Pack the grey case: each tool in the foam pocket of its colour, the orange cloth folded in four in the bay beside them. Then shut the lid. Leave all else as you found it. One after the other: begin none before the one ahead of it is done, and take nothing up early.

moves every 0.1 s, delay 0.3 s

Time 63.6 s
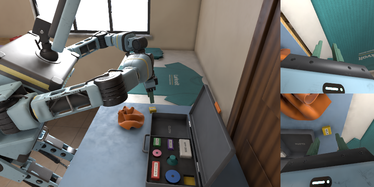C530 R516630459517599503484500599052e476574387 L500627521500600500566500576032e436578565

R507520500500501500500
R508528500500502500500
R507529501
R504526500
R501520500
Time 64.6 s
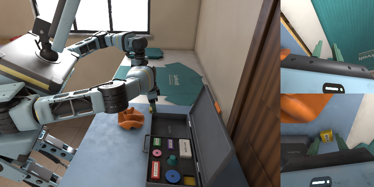C530 R519646459517598502486500599052e477583389 L500627521500600500566500576032e436578565

R500500500500500500460
R500500500500500500464
R500498499
R501489499
R501479496
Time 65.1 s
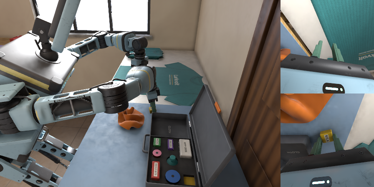C530 R519646459517598502486500599035e477583389 L500627521500600500566500576032e436578565

R503471485500501500500
R506468472500502500500
R509472461500503500500
R510481454500503500500
R510491451500503501500e498492458
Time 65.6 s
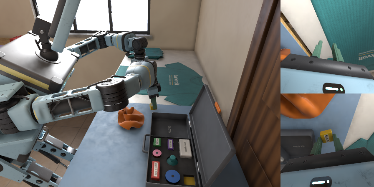C530 R520636455518598502487500599035e477579386 L500627521500600500566500576032e436578565

R511497449500504501500
R511500449500504500500
R511501448500503500500
R511500448500503500500
R511500449499504500500
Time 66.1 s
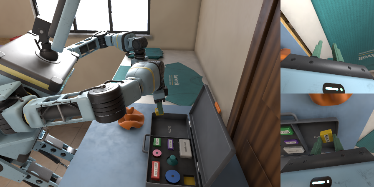C530 R525629429517598502493500600035e476574365 L500627521500600500566500576032e436578565

R511500449499504500500
R511500449500503500500e489500470
R511500449500503500500e488499472
R511500449500504500500
R512500449499504500500
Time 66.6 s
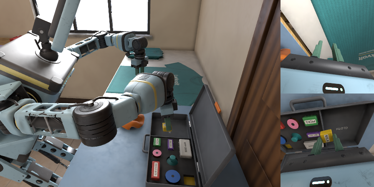C530 R531630401518598500499500600035e471575345 L500627521500600500566500576032e436578565

R512500449499503500500
R511500449500503500500
R511500449500504500500
R511500451500504500500
R510500455500503500500
